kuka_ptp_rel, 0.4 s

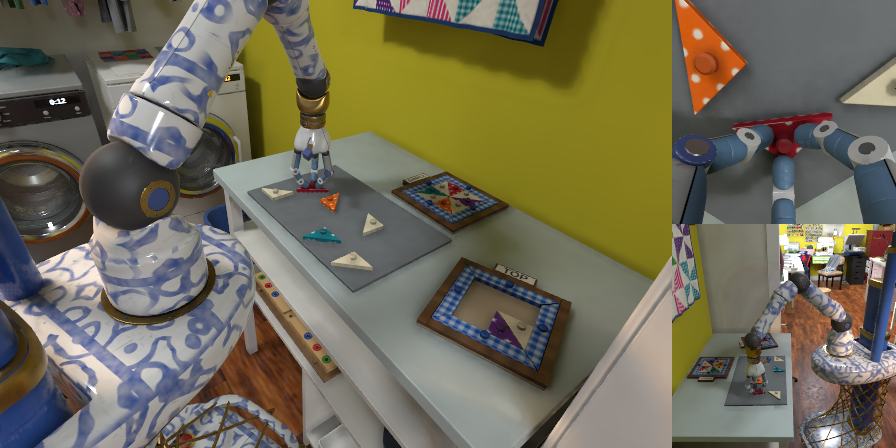R joints 1 42 13 96 -13 44 -70, 551 75 33, 0 0 -100, 2 100 0, 20, tips 0 -18 146, 16 9 146, -16 9 146. Torso joints 505. Base. Camera -168 -445 520, 70 43 -57, 55 -83 4

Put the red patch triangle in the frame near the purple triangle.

GRIP(10.7)
SET_thumb({thumb_x 0.0, thumb_y 5.2, thumb_z 0.0})
SET_index({index_x -4.2, index_y -2.4, index_z 0.0})
SET_middle({middle_x 3.6, middle_y -2.0, middle_z 0.0})
